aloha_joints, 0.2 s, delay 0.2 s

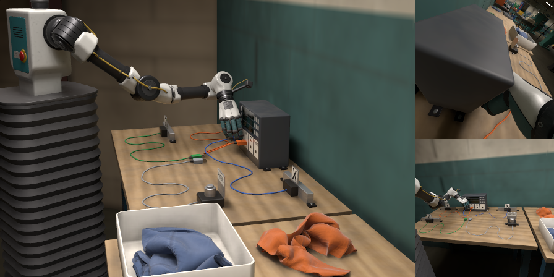R joints 44 17 44 -27 -96 118, 511 -519 65, 14 -15 -98, -62 -78 3, 19, tips 9 33 123, 23 66 126, 4 70 126, -14 64 123, -28 60 109. Torso joints 367. Base. Camera -925 -1976 641, 63 72 -28, 75 -66 -1
[0.774, 0.300, 0.769, -0.478, -1.677, 2.063, 0.20, 0.009, 0.033, 0.123, 0.023, 0.066, 0.126, 0.004, 0.070, 0.126, -0.014, 0.064, 0.123, -0.028, 0.060, 0.109, 0.367, 0.000, 0.000, 0.000]

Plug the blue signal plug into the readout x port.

[0.634, 0.327, 1.012, -0.433, -1.682, 1.933, 0.05, 0.019, 0.067, 0.107, 0.020, 0.042, 0.117, 0.004, 0.054, 0.120, -0.012, 0.056, 0.120, -0.028, 0.060, 0.109, 0.367, 0.001, 0.000, 0.002]
